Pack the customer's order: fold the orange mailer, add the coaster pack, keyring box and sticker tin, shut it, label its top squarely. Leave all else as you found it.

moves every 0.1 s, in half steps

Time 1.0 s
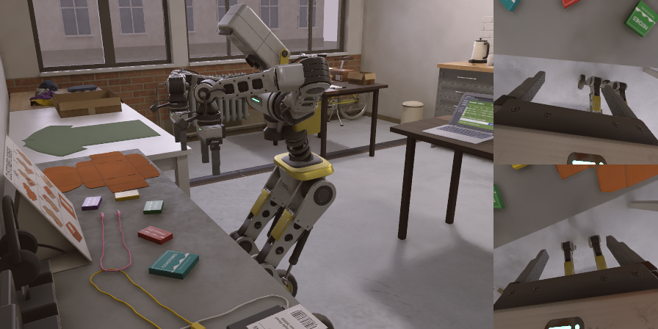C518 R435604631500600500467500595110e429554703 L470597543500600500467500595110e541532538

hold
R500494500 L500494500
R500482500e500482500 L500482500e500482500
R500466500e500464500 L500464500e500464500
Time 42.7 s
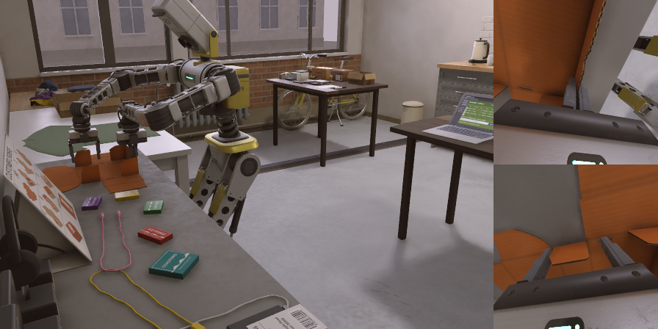C518 R325632685499600499589501545091e353557749 L381630666500600500589500545002e422571607

R521468512
R529466515503500495500
R534468518505500493500
R540476520
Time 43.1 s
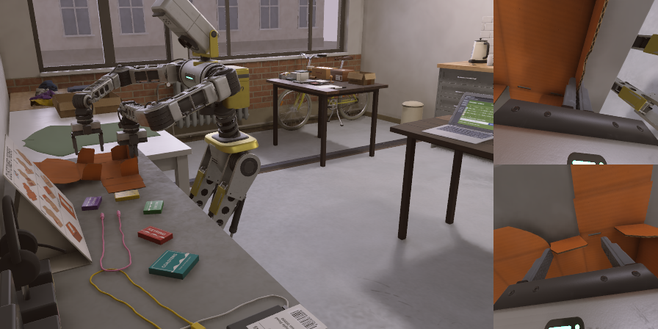C518 R330624688501600500589499545092e353553754 L381630667500600501590500544003e423571607

R545484523
R551498528
R556508528
R563518531503500492500
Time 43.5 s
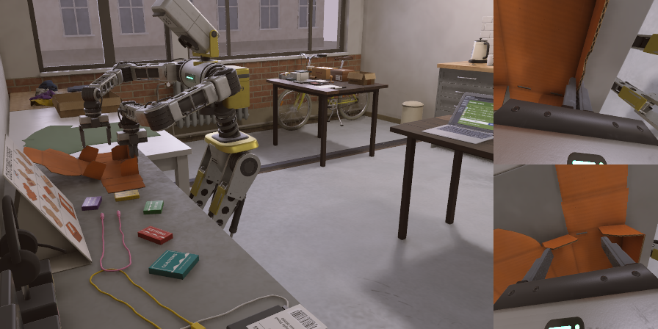C518 R338618692498600499589502545092e354550761 L381630667500600501590500544003e423571607

R564528534503500492500
R545534526
R520538514507500490500
R505544506507500490500
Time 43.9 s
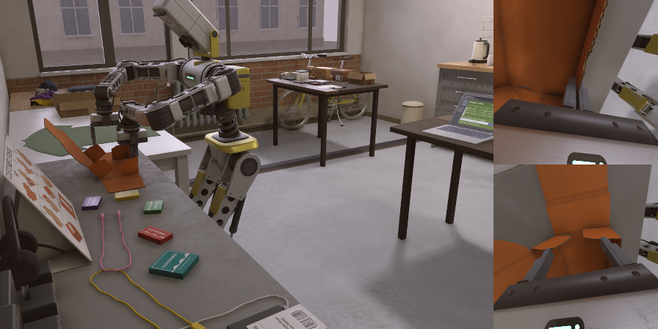C518 R346618695496600498589505545090e355550767 L382630667499600500590501544003e423572607

R503550507505498489500
R504552508
L497518498
hold
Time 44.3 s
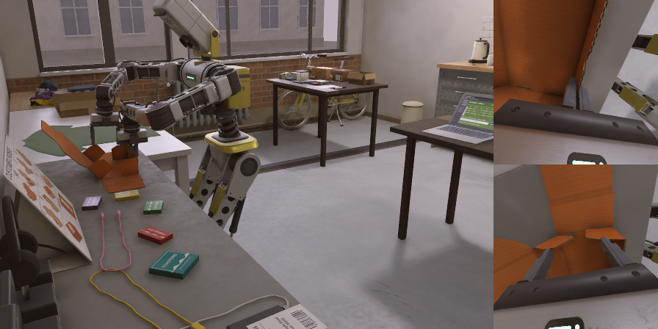C518 R345619695492600496589509545091e355550767 L382630667499600500590501544003e423572607

hold
R510536510
R510520510
R507506507
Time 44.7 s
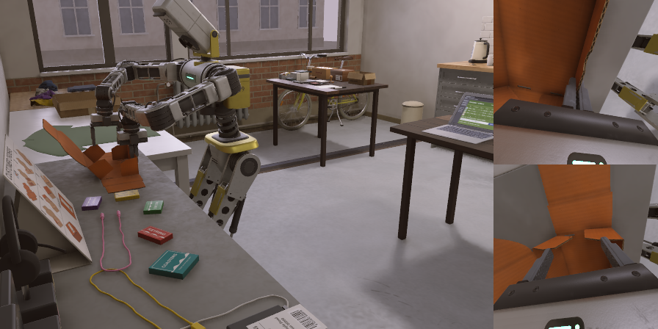C518 R345619695494600497589507546091e355550767 L381630667500600500590500544003e423572607

R507492505
R503478502504500491500
R502472501
R498482499
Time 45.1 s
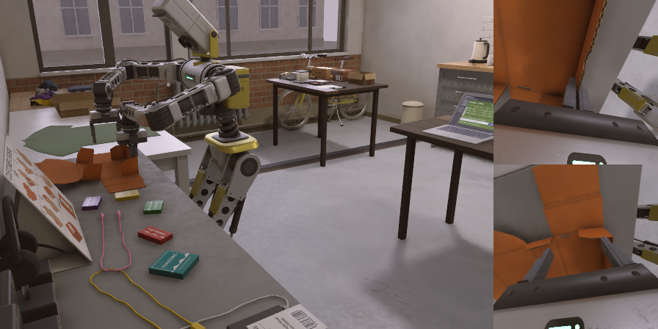C518 R346614696499600500589501546090e355548767 L381631667500600501589500545003e423572607

R498494499
hold
R498502499
hold
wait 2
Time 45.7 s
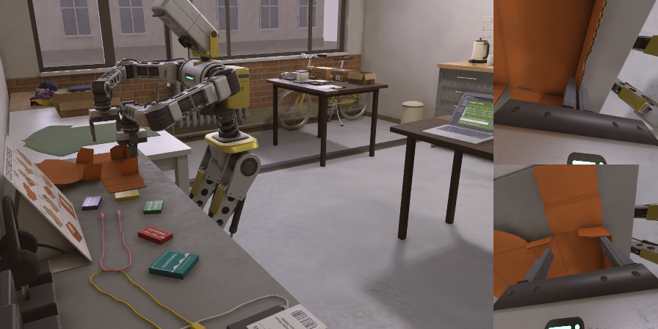C518 R346613696500600500589500546090e355548767 L381631667500600501589500545002e423572607

R467508485e496496478
R434516469500502500500
R420518465500504500500
R423522467
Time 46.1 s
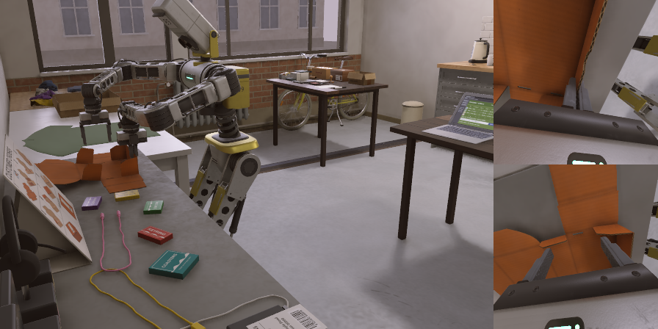C518 R335616691500600500590500544090e354548760 L381631667500600501589500545002e422572607

R431534470500502500500
R443552473
R467568485
R486572495
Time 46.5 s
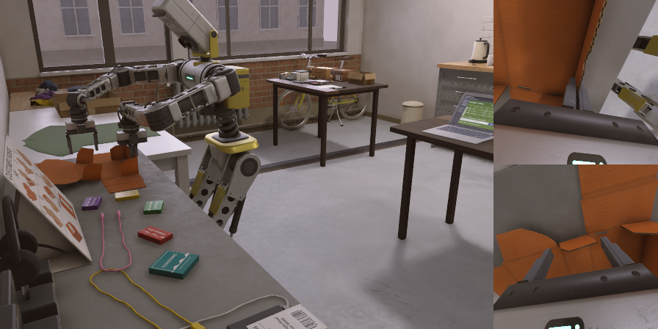C518 R324626686501600500590499544090e353555749 L381631667500600500589500545002e422572607

R497548501
hold
hold
hold
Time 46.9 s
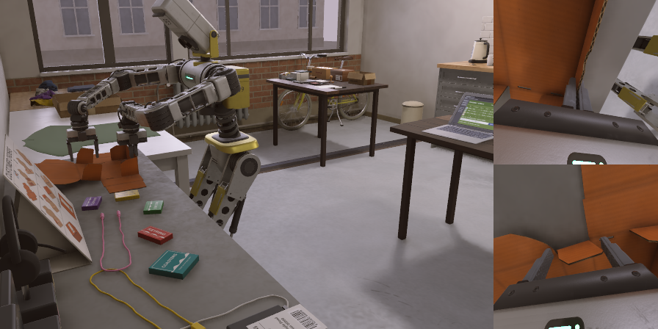C518 R324631686500600500590500544090e353557749 L381631667500600500589500545002e422572607

hold
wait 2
R511502505
R524502511501502498500
R518502510
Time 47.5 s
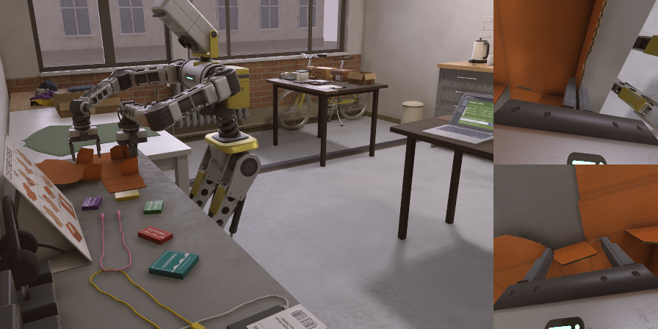C518 R326631687500600500590500543091e353557751 L381631667500600500589500545002e422572607

R507500505
R508496506
R514486507503500495500
R525474513503500492500
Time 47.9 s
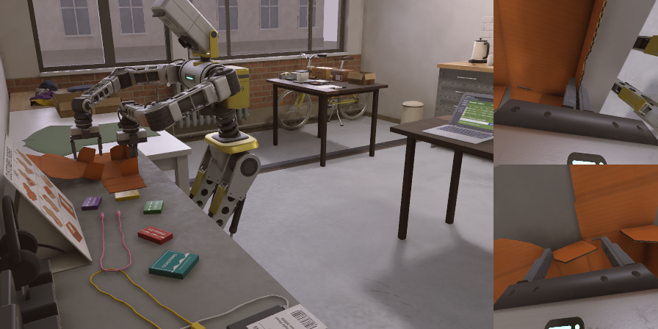C518 R328629688500600500590500543091e353556752 L381631667500600500589500545002e422572607

R536466518
R543472522503498495500
R545480523
R547490523
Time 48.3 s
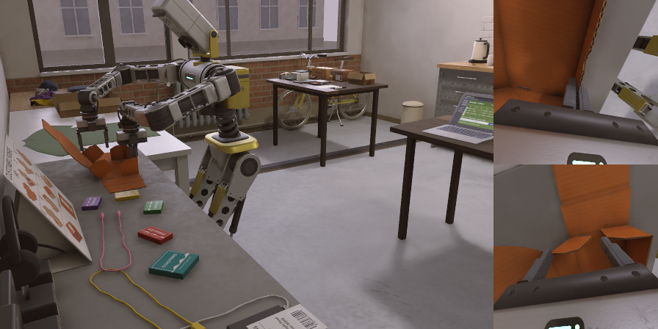C518 R335622691501600501590499543091e353552759 L381631667500600500589500545002e422572607

R549498524
R554506527502500497500e505490532
R556512528501500498500e506494533
R538514519
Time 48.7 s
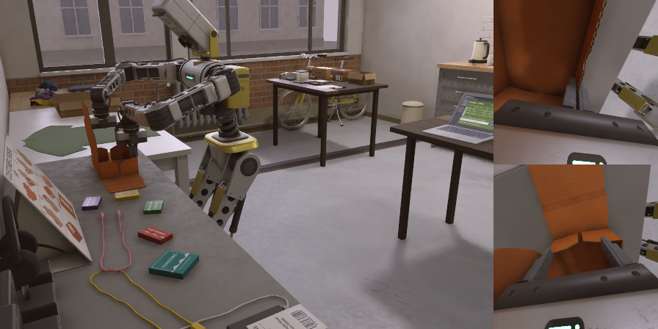C518 R346621696500600500590500543091e355550766 L381631667500600500589500545002e423571607

R516516509501500498500
R507524505
R505532503501500498500
R503534502
